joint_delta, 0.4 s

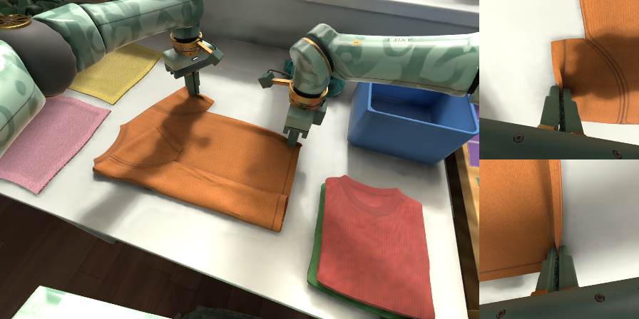R joints 108 12 -109 79 -107 87 -44, 564 -40 14, -6 1 -100, 99 -12 -6, 3. L joints 100 21 -94 46 120 -102 -70, 681 238 14, -5 4 -100, -79 60 7, 4. Torso joints 172. Base. Head 12 57. Camera 213 14 449, 53 11 -84, 20 -98 0

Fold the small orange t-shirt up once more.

R508508500530485493533502 L514542501576501506551496 B500500500
